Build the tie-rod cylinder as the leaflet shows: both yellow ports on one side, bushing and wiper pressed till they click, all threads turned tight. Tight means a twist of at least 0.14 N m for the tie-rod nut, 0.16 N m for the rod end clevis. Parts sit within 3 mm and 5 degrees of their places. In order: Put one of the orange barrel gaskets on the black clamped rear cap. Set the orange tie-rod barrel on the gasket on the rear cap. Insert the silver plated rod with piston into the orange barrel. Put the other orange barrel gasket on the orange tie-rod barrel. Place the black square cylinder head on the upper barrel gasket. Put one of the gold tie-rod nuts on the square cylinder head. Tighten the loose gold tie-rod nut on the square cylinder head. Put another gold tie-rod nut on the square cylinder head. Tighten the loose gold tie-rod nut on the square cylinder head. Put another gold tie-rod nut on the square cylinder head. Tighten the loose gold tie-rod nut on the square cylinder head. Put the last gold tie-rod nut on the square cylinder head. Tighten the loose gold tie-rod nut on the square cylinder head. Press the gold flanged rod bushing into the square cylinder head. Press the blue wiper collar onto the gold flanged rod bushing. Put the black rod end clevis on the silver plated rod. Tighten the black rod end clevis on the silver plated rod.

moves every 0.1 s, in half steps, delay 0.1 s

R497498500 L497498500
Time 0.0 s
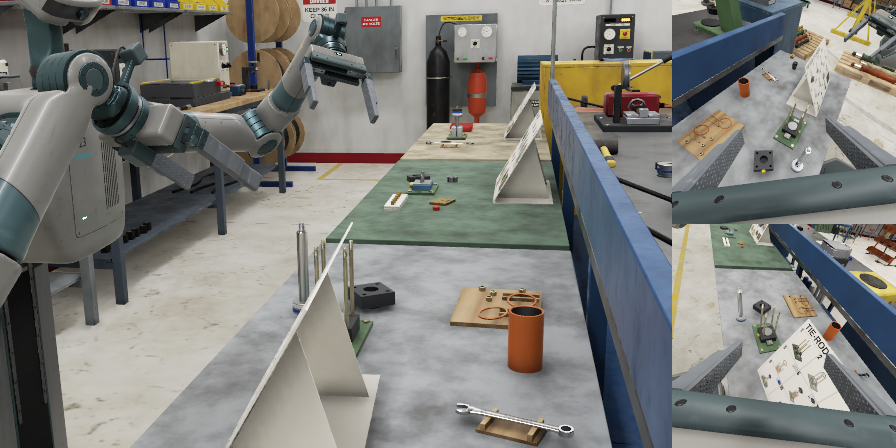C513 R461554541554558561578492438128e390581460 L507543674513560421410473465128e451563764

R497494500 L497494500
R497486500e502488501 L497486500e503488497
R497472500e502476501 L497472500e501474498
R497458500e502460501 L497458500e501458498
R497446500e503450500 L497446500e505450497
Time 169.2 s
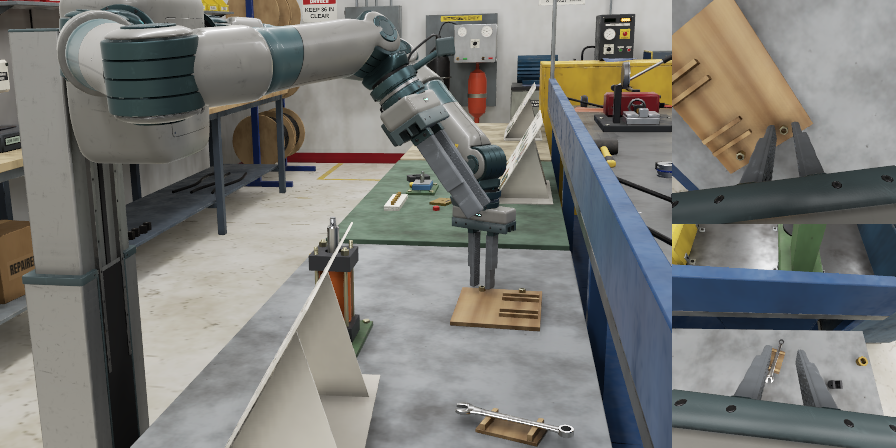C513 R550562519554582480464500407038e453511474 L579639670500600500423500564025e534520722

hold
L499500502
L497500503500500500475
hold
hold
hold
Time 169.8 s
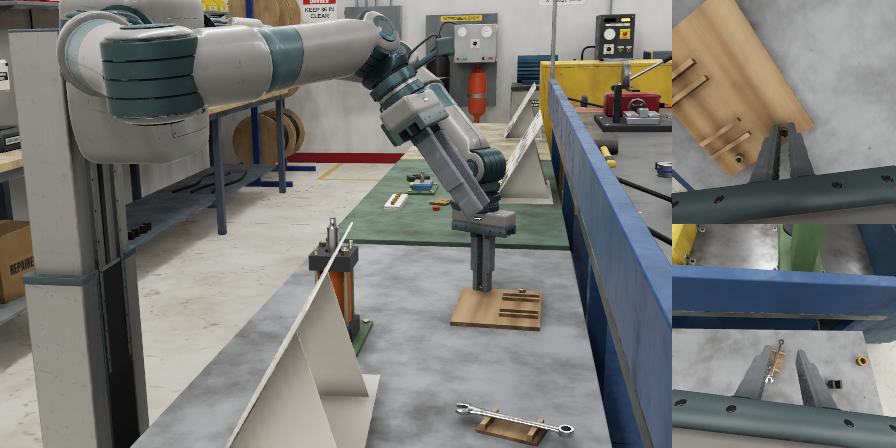C513 R550562519554582480464500407038e453512474 L579640670500600500423500564012e534522722

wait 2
L497468500
L493438496500496500500
L474408481500484500500
L451398465500468500500
L431394451500446500500e503424505
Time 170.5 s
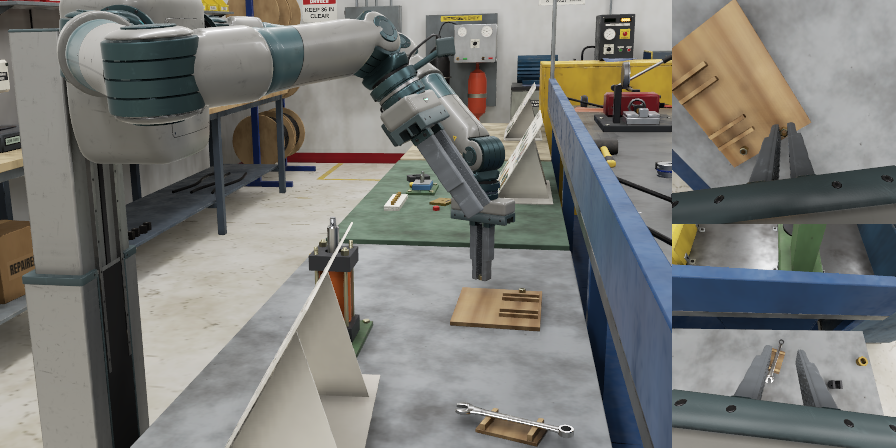C513 R550562519554582480464500407038e453512474 L577631668500600500421500562012e533516724

Re506498502 L419400444500426503500e503428497
L413408438500412503500e503434487
L410414436500408503500e504442480
L410418433499406502500e505446473
L406420432499404502500e505448470
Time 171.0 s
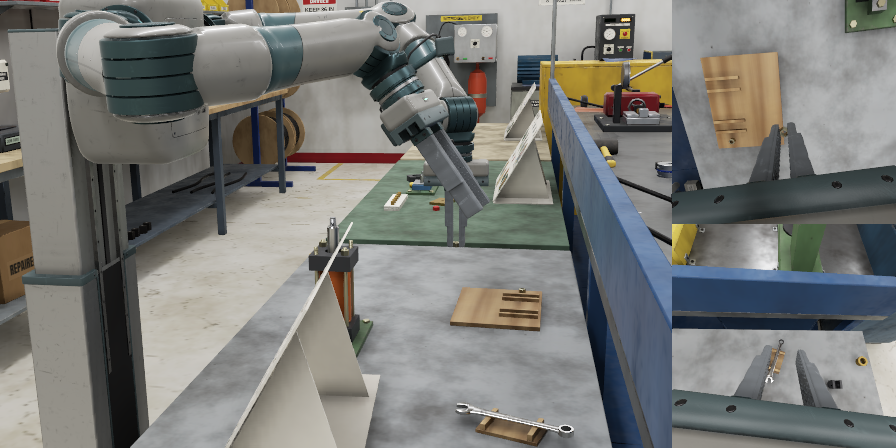C513 R550562519554582480464500407038e453511474 L561610656501600500401501511012e534499725

L404424431499402502500e506450463
L401426428500402503500e508450448
L401428428500402503500e507450443
L400432427500402503500e506452434
L397436427500402503500e505452427
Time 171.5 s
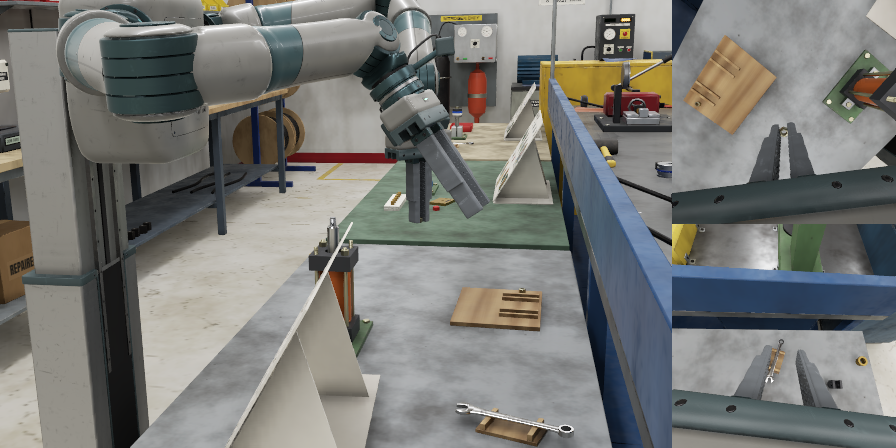C513 R550562519554582480464500407038e453511474 L540593640500600500420500440012e535487716

L395440426499402502500e502452418
L395442426500402500500e499450409
L394448424500402500500e495452401
L391454422499402502500e489450390
L392464420499406502500e481444381
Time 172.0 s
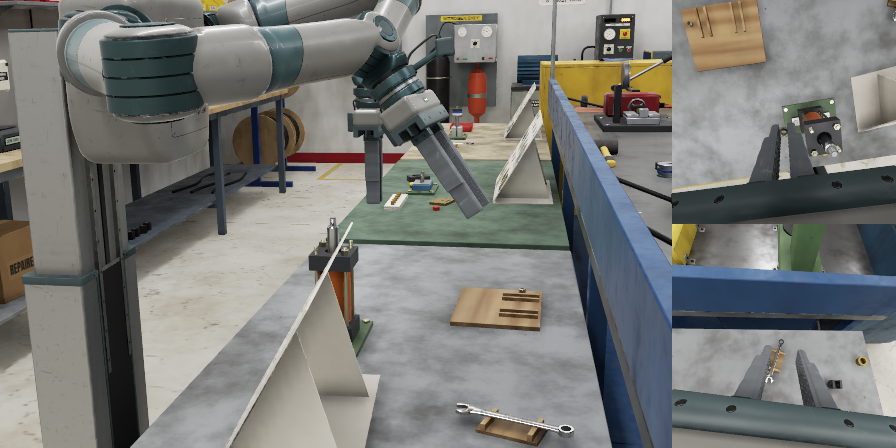C513 R550562519554582480464500407038e453511474 L517580623500600500483500401012e535475697

L392478423500414503500e477452377
L404502433500432503500
L422528446499452502500
L448554466499472502500
L472572484
